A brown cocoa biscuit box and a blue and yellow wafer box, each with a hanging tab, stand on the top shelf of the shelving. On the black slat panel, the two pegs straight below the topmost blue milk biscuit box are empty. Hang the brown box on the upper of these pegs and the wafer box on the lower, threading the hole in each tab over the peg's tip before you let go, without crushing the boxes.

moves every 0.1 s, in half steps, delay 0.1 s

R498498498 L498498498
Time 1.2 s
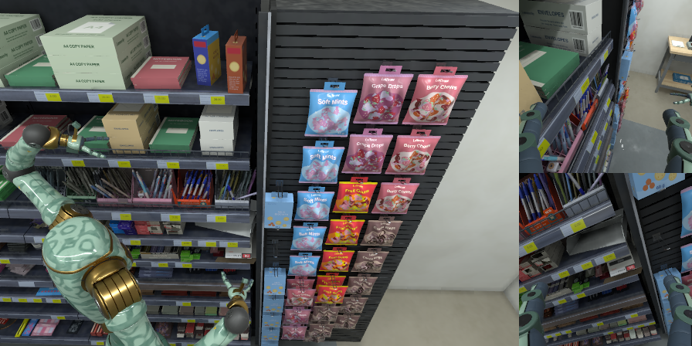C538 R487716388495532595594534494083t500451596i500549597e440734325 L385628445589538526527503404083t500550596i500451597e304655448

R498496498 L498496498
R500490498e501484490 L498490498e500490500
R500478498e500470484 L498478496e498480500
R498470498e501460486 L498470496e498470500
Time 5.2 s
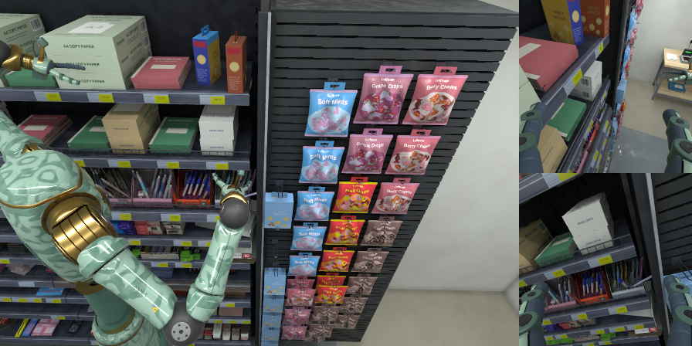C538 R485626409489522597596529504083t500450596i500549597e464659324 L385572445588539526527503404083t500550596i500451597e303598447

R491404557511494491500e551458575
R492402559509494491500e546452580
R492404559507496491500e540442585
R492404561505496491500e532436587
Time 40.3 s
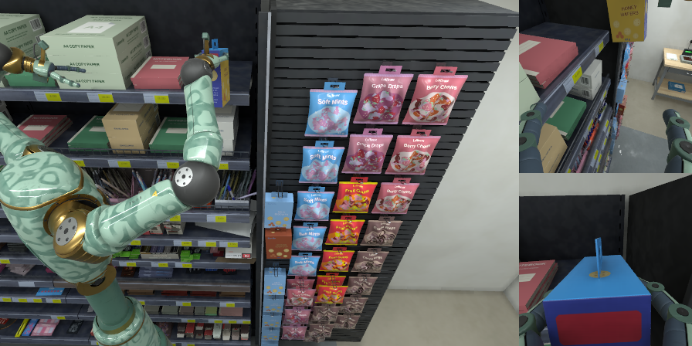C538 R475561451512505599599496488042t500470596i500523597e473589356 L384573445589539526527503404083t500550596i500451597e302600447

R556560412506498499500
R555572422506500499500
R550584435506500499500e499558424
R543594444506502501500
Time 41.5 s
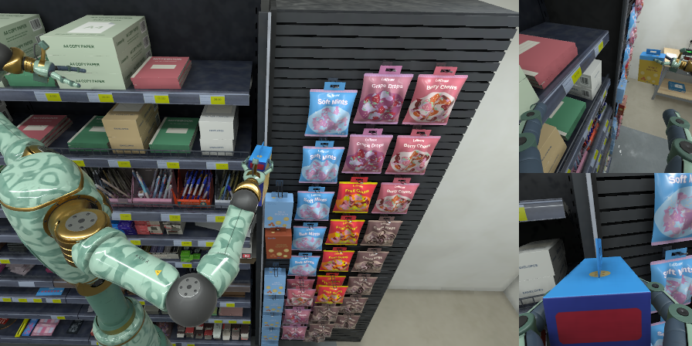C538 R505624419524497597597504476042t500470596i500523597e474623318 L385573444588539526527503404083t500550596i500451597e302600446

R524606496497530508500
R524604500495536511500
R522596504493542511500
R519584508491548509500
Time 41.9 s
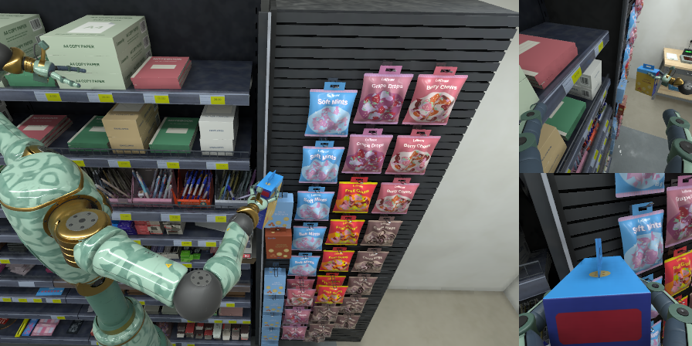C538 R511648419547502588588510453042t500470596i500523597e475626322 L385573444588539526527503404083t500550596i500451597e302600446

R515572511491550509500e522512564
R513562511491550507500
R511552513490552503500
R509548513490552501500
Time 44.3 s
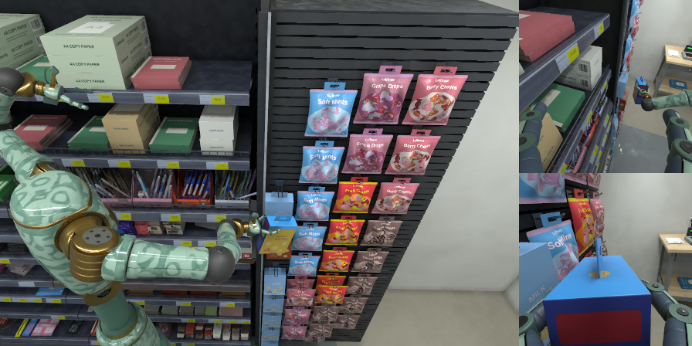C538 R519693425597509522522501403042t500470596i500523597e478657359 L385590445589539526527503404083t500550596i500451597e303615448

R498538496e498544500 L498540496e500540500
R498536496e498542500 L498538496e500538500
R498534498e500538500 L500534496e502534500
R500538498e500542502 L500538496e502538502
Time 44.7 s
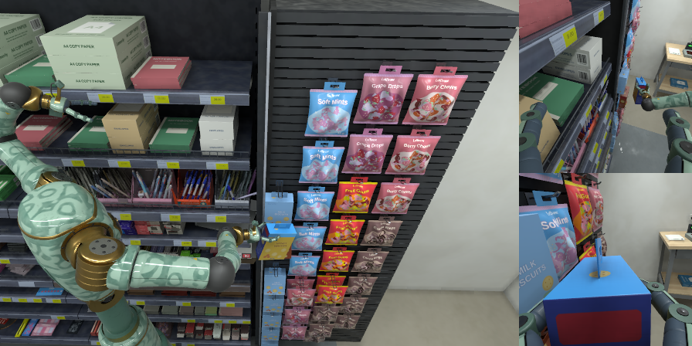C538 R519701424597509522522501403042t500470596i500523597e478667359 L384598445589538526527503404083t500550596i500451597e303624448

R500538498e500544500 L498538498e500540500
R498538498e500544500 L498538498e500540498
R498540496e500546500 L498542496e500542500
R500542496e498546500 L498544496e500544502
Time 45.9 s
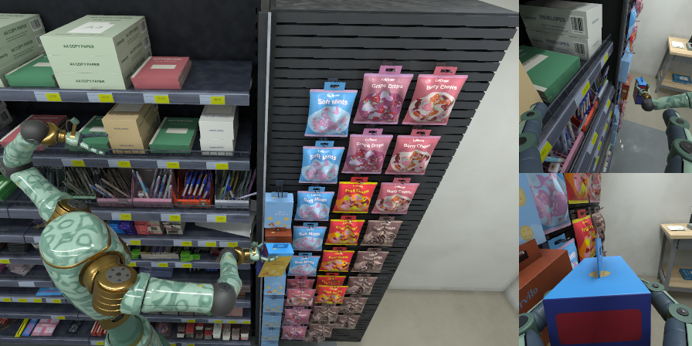C538 R519730424597509522522501403042t500470596i500523597e478696358 L384626445589539526527503404083t500550596i500451597e303651448

R500538498e500544500 L498540498e500542500
R498540498e500544500 L498540496e500542502
R498540496e500544500 L498540496e502540500
R500540496e500544500 L500540496e502540500
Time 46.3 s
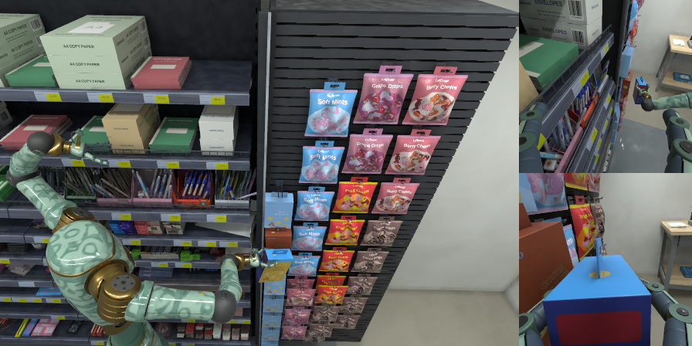C538 R519739424597509522522501403042t500470596i500523597e478706358 L385636445589539526527503404083t500550596i500451597e303661448

R500540498e500544500 L500540496e502540502
R498540498e500544500 L500542498e502542504
R498540498e500544500 L498540498e502542502
R500540498e500544500 L498540496e502540500
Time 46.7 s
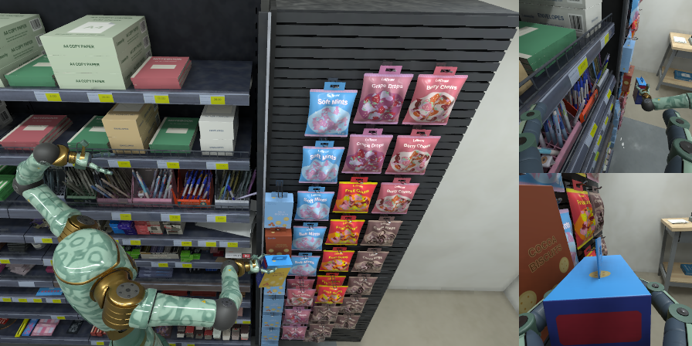C538 R519749424597509522522501403042t500470596i500523597e478716358 L385645445588539526527503404083t500550596i500451597e303670449

R500538498e500544500 L498538496e502538500
R498538496e500544500 L498538496e502540502
R498538496e500544500 L500540496e502540502
R500536498e502542500 L500536498e502538500
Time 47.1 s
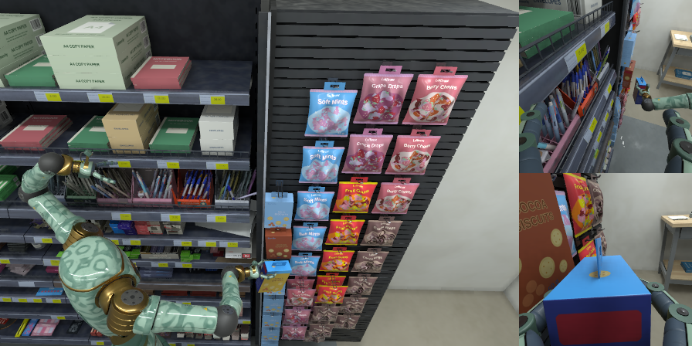C538 R519758424597509522522501403042t500470596i500523597e478726357 L385654445588539526527503404083t500550596i500451597e304680449

R500538498e502544500 L498538498e502540502
R500540498e500546500 L498542496e502544504
R498538498e500544500 L498540496e502542502
R498536498e502542500 L498536498e502538500
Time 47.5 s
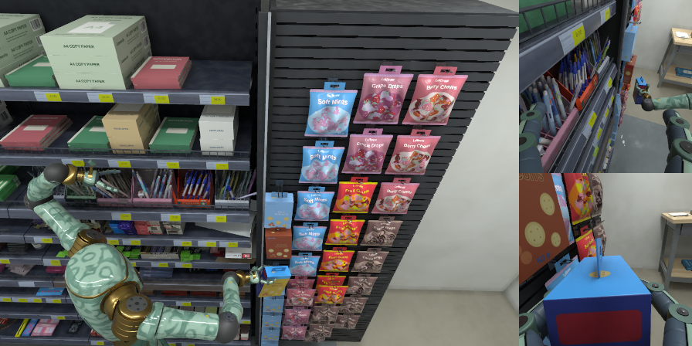C538 R519767424597509522522501403042t500470596i500523597e478736357 L385663445589538526527503404083t500550596i500451597e304689449

R498532498e502542498 L500532498e502534498
R500526498e502540498 L500528496e502530496
R500520496e502530498 L498520496e502522498
R500512496e500520500 L498514496e502514500
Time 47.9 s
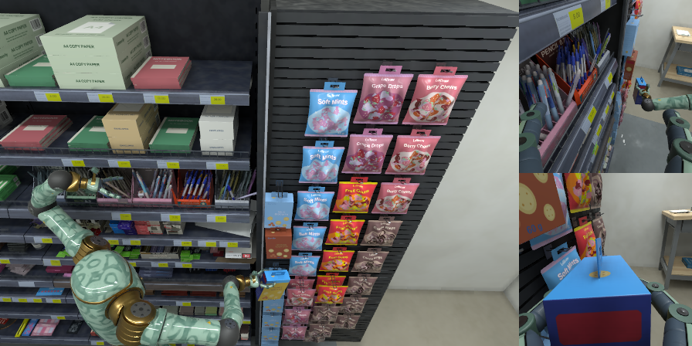C538 R519774424597509522522501403042t500470596i500523597e478745356 L385670445589538526527503404083t500550596i500451597e304697449

R498506498e498512500 Le500508502
R498502498
hold
hold
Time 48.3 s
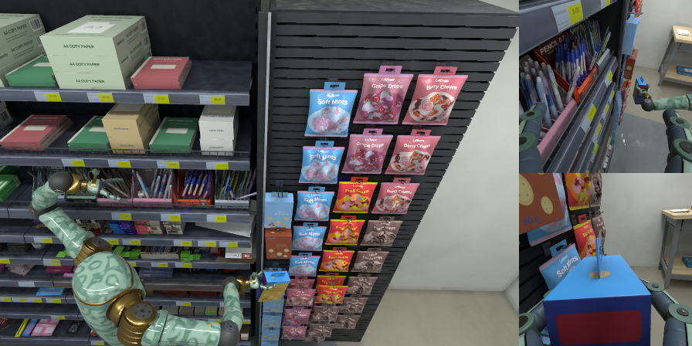C538 R519775424597509522522501403042t500470596i500523597e478747356 L384671445589539526527503404083t500550596i500451597e304699449

R501500506500502496500i500482496
R499500512501506490500
R498502516503508486500
R498502520502508482500
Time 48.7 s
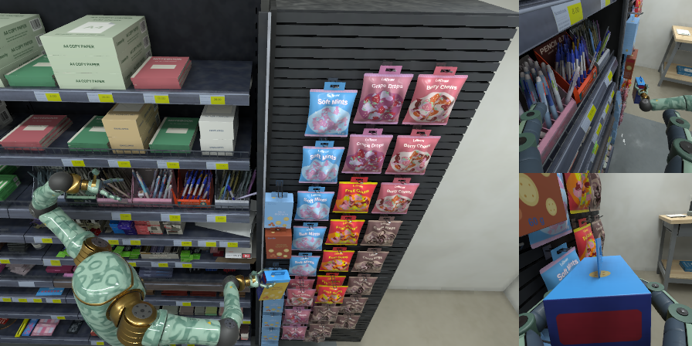C538 R519775426598504520520501402042t500470596i500523597e478748359 L384671445589539526527503404083t500550596i500451597e304699449

R500500522502508480500
R500500522502508482500
R498502522502508482500
R498502520502508482500
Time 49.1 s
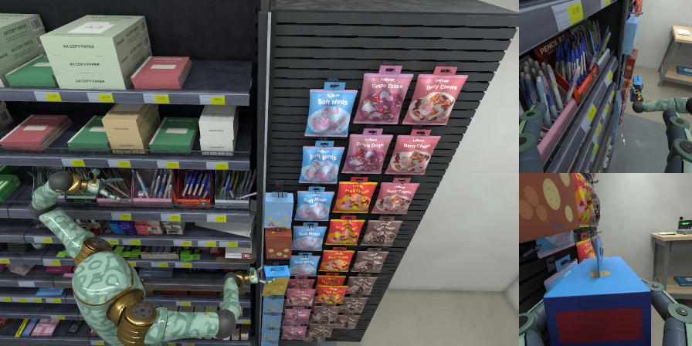C538 R519775432599489513513500401042t500470596i500523597e475752368 L384671445589539526527503404083t500550596i500451597e304699449

R500500516503508486500
R499500512501506490500
R500500504501502494500 L500500496
R500498498
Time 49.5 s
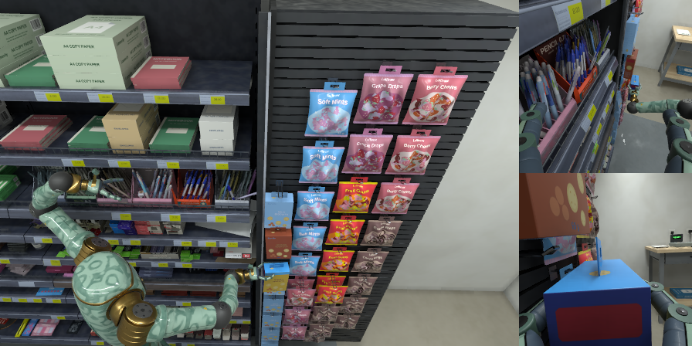C538 R519775435597479508509500400042t500470596i500523597e470754376 L384671445589539526527503404083t500550596i500451597e304699449

R500498498500500500500
hold
hold
hold
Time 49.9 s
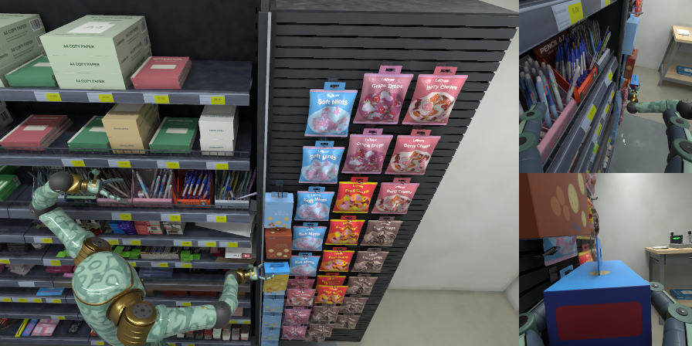C538 R519775436597479508509500400042t500470596i500523597e470754377 L384672445589539526527503404083t500550596i500451597e304699449

hold
R500498498
R500498500
hold
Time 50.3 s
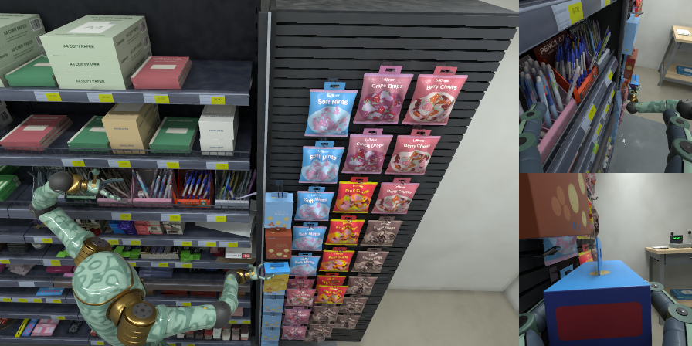C538 R519775436597479508509500400042t500470596i500523597e470754377 L384672445589539526527503404083t500550596i500451597e304699449

hold
hold
R497500508
R494502521500502500500
R496500526
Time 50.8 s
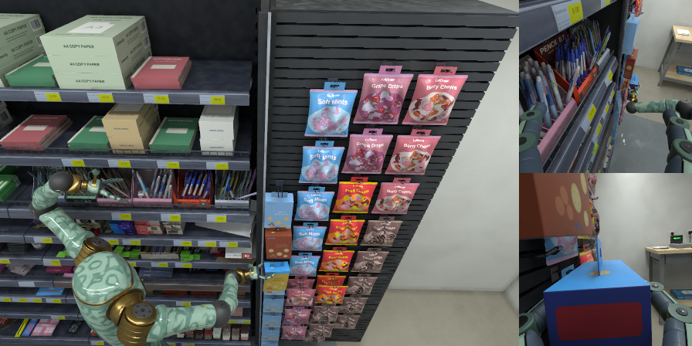C538 R519776437597479508509500400042t500470596i500523597e469755378 L384672445589539526527503404083t500550596i500451597e304699449

R498498524
R499496514
R501492506
R500490502
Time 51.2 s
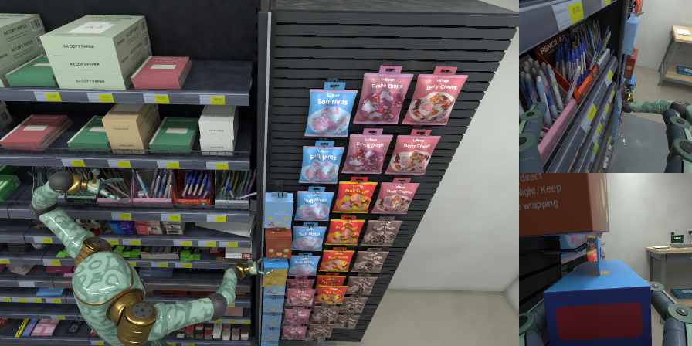C538 R519776442597479508508500400042t500470596i500523597e466755384 L384672445589539526527503404083t500550596i500451597e304699449

R500490500
R498492500
R498494502
R501496506
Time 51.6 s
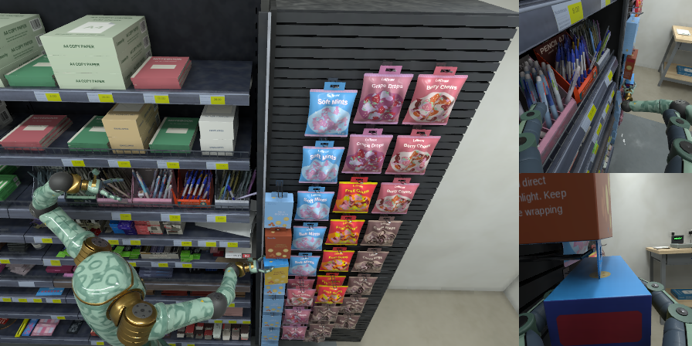C538 R519774443597479508508500400042t500470596i500523597e466754385 L384672445589539526527503404083t500550596i500451597e304699449

R501496506
R499498506
R501500508
R501500508500498500500
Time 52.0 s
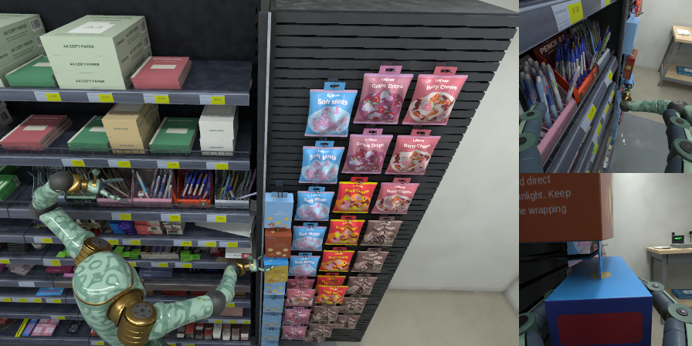C538 R519774445597479507508500400042t500470596i500524597e464754387 L384672445589539526527503404083t500550596i500451597e304699449

R499500508
R500502504498496500500
R500502500496494498500
R500502498496494498500
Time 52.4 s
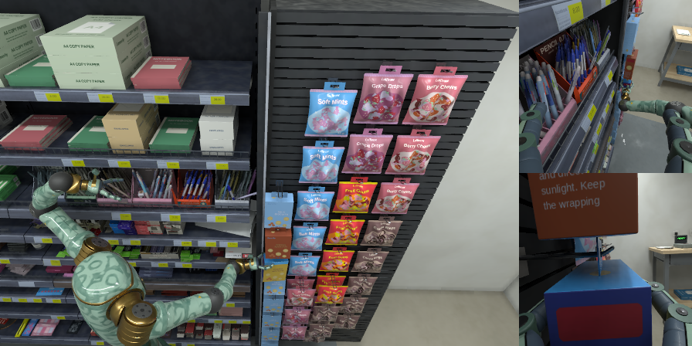C538 R519775448597479510510500400042t500470596i500524597e463754389 L384672445589539526527503404083t500550596i500451597e304699449

R500502498496496500500
R500500496498498500500
hold
hold
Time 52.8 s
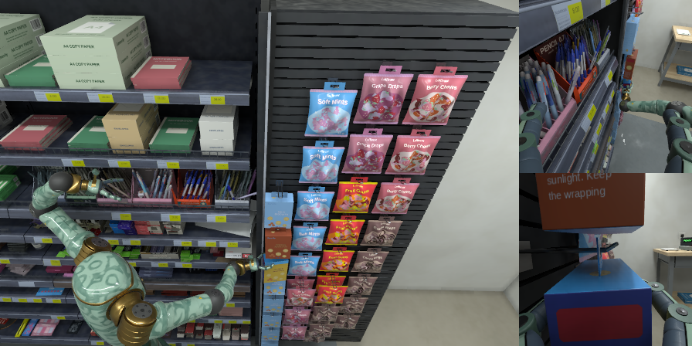C538 R519776448597479513513497401042t500470596i500524597e463755388 L384672445589539526527503404083t500550596i500451597e304699449

Rt500506500i500490499
Rt500499500i500499500
Rt500498500i500502500
Rt500496500i500504500
Rt500491500i500514500
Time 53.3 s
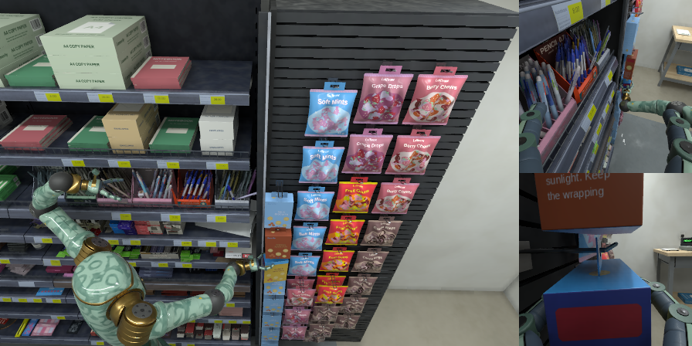C538 R519776448597479513513497401047t500468596i500525597e463755388 L384672445589539526527503404083t500550596i500451597e304699449

Rt500491500
Rt500497500i500509499
Rt500502500i500503499
Rt500503500
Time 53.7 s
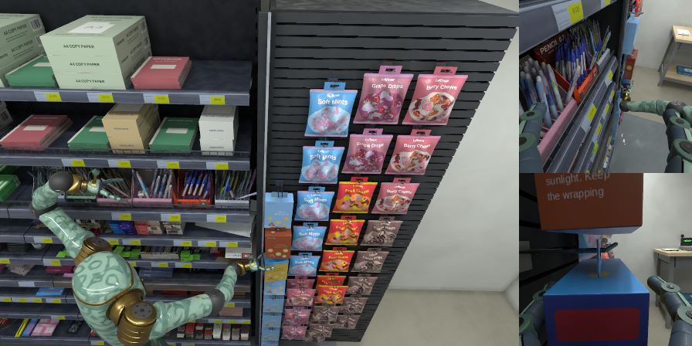C538 R519776448597479513513497401066t500460597i500537597e463755388 L384672445589539526527503404083t500550596i500451597e304699449

R500498498
R498498500
R498498500
R488498499
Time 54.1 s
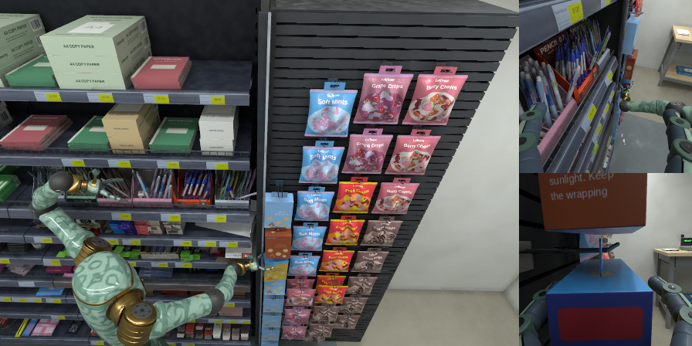C538 R519776448597479513513497401064t500463597i500537597e463755388 L384672445589539526527503404083t500550596i500451597e304699449

R469498495
R455498488
R444496485500498502500
R440488482501496508500
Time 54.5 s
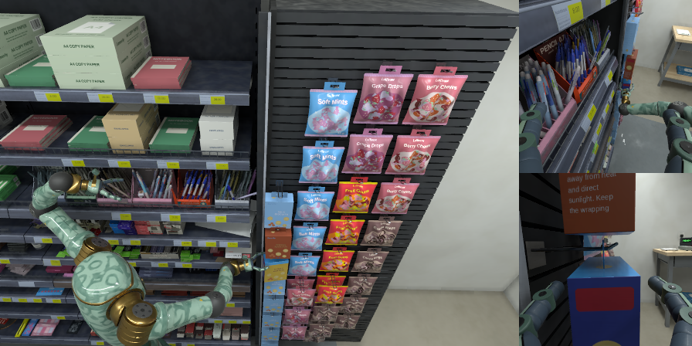C538 R513776448597479513513497401064t500463597i500537597e464755386 L384672445589539526527503404083t500550596i500451597e304699449

R443476473499494514500
R449468467500492516500
R450466465500492518500
R453468468500492518500
